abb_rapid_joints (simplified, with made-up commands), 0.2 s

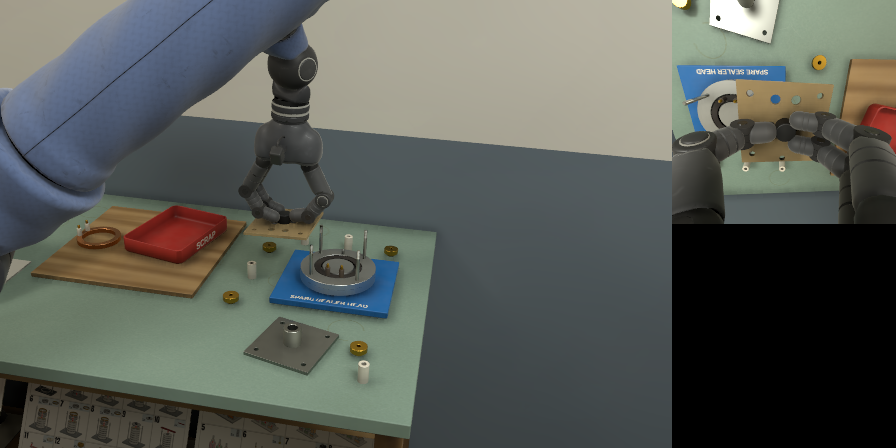R joints 11 131 -23 126 -56 28 56, 446 -622 127, 2 4 -100, 41 91 4, 12, tips 0 -19 158, 15 15 160, -15 16 160. Torso joints 494. Base. Camera -600 -508 620, 89 -17 -43, -17 -98 4
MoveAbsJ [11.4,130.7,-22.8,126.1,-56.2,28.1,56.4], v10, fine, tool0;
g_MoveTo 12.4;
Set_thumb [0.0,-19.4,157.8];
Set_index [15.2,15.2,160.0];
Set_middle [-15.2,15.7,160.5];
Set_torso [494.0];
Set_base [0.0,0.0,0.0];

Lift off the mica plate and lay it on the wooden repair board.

MoveAbsJ [8.7,130.0,-16.0,130.2,-55.9,27.3,65.9], v300, fine, tool0;
g_MoveTo 0.0;
Set_thumb [0.0,-13.4,154.8];
Set_index [15.2,9.9,157.0];
Set_middle [-15.2,9.4,157.3];
